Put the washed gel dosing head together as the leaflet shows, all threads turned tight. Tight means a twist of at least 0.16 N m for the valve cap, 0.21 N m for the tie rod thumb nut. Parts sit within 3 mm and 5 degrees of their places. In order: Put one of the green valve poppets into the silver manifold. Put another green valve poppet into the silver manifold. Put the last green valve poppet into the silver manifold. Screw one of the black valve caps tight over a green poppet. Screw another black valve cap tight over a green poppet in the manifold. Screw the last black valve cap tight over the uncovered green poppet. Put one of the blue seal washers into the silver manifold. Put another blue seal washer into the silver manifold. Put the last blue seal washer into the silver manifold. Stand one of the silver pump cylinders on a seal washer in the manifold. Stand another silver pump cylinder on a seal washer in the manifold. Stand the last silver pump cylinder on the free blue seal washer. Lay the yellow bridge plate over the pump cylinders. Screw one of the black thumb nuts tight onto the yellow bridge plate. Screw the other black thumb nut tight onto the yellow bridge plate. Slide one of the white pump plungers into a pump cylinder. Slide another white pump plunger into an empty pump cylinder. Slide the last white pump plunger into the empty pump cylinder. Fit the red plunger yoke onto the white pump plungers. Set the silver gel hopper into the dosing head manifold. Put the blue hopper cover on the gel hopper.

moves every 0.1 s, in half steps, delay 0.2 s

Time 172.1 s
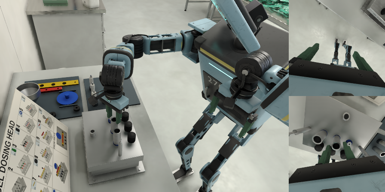C541 R479660402500600500422500563039e493618479 L573624367500600500444500583110e628589317

R469480601e489492589
R469488601e494492592
R471492601
R471498601500500500503
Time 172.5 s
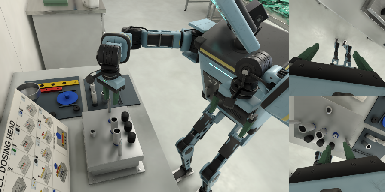C541 R473653421500600500422500563039e491616498 L573624368500600500444500583110e628589317

R471506601
R469516599
R470532595502500500500
R473548587e523512575
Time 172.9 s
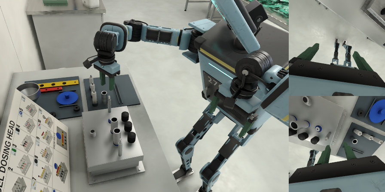C541 R466654446500600499422500563042e493618517 L573624368500600500443500583110e628589317

R479568572
R483580554
R490580533
R494566515
